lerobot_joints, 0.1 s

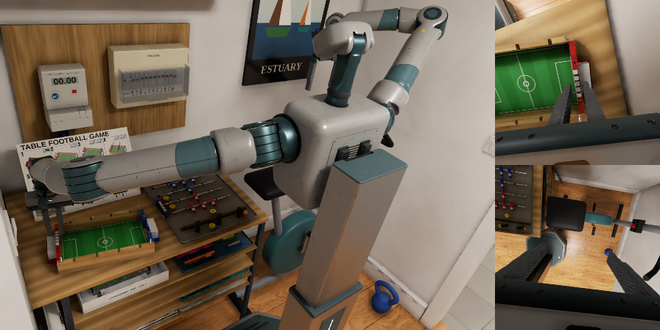R joints -15 131 22 117 127 -75 35, 462 -386 1377, 0 0 -100, 0 -100 0, 128. L joints 57 72 -81 68 90 -65 -15, 516 696 945, 1 0 -100, 18 98 0, 23. Torso joints 916. Base. Camera -569 806 1903, 65 -54 -53, -57 -81 14
{"right_j1.pos": -14.7, "right_j2.pos": 130.5, "right_j3.pos": 21.9, "right_j4.pos": 116.9, "right_j5.pos": 126.7, "right_j6.pos": -75.5, "right_j7.pos": 35.3, "right_grip.pos": 100, "left_j1.pos": 57.2, "left_j2.pos": 72.1, "left_j3.pos": -81.5, "left_j4.pos": 67.8, "left_j5.pos": 89.6, "left_j6.pos": -64.6, "left_j7.pos": -15.0, "left_grip.pos": 18, "t1.pos": 916.1, "forward.pos": 0.0, "left.pos": 0.0, "turn_left.pos": 0.0}

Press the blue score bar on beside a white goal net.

{"right_j1.pos": -14.8, "right_j2.pos": 130.5, "right_j3.pos": 21.9, "right_j4.pos": 116.8, "right_j5.pos": 126.7, "right_j6.pos": -75.5, "right_j7.pos": 35.3, "right_grip.pos": 100, "left_j1.pos": 60.6, "left_j2.pos": 74.9, "left_j3.pos": -80.0, "left_j4.pos": 74.3, "left_j5.pos": 87.9, "left_j6.pos": -69.7, "left_j7.pos": -7.6, "left_grip.pos": 18, "t1.pos": 916.0, "forward.pos": 0.0, "left.pos": 0.1, "turn_left.pos": 0.0}
